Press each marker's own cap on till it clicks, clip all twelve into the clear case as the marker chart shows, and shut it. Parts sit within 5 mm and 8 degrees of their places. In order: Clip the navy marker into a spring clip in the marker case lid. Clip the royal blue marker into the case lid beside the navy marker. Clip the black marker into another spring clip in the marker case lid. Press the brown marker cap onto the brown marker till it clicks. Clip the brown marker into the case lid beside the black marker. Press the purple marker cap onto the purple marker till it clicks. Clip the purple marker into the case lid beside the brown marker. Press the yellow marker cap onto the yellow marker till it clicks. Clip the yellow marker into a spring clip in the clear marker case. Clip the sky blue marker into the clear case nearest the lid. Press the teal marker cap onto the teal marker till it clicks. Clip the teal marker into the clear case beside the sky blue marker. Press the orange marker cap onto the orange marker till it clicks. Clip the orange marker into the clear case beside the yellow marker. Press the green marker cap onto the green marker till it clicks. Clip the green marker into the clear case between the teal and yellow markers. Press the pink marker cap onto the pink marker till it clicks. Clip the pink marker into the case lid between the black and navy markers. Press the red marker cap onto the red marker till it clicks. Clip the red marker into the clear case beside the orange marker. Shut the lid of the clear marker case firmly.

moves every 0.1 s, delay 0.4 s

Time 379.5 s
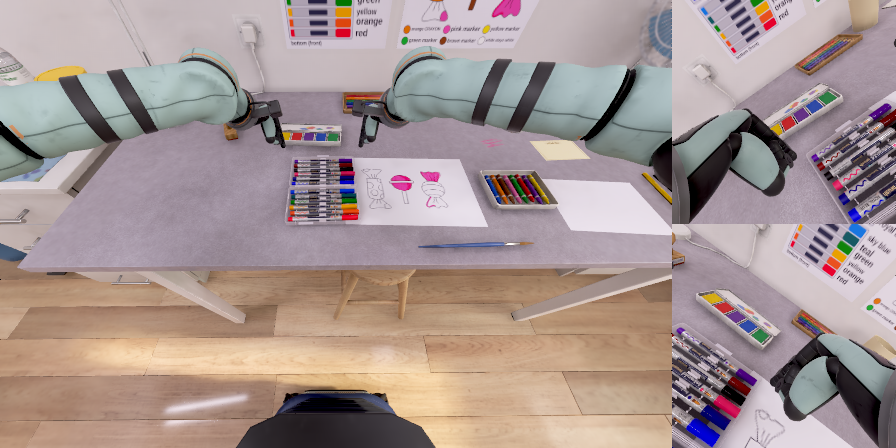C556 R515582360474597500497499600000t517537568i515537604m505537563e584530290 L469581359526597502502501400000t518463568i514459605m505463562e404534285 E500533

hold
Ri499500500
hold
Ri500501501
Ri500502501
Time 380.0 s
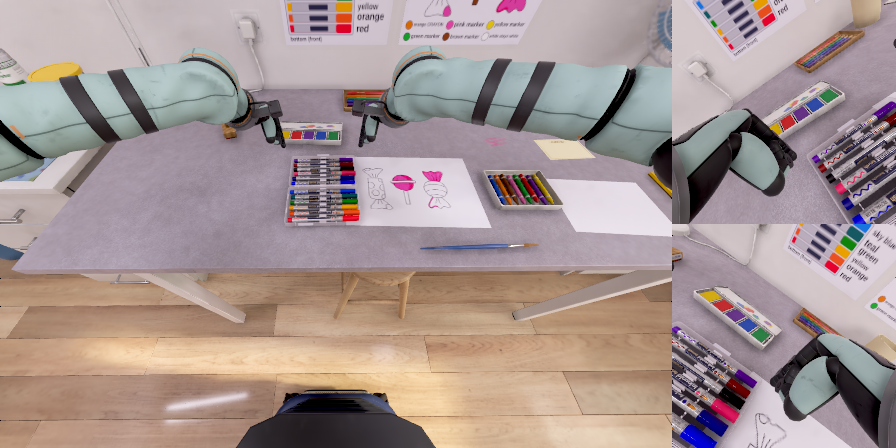C557 R515582359474597500497500600000t517537568i515537604m505537563e584530287 L469582358526597501502500400000t518463568i514459605m505463562e404533282 E500533

R501502498i500502501 L500502498
R501517498 L500518498
R501529499500501500500 L500529498
R501526499 L500526499
R500516498 L501516499
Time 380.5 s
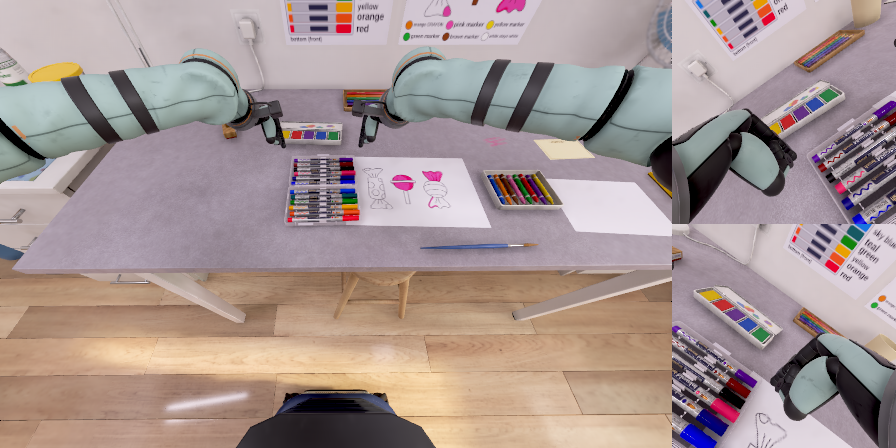C557 R515583359474597499497500600000t518537568i515539604m505537563e584530287 L469583358526597501502500400000t518463568i514459605m505463562e404534282 E500533

hold
R500500498 L500499498
hold
hold
R499498499 L502499499
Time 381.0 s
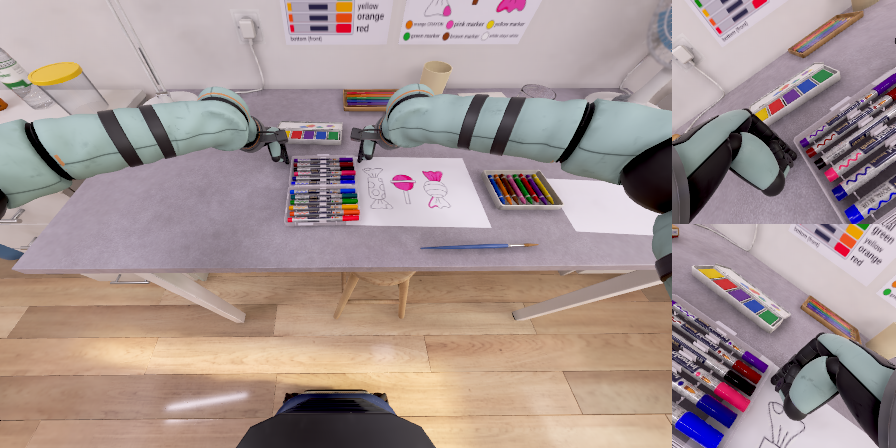C557 R515595359474597499498500600000t518537568i515540605m505537563e583536288 L469595358526597500502500400000t518463568i514459605m505463562e404540282 E500533

R497498498 L504499499
R496498498 L504498499
R497497499 L504496499
R498491499 L503490498
R499483497 L502483497
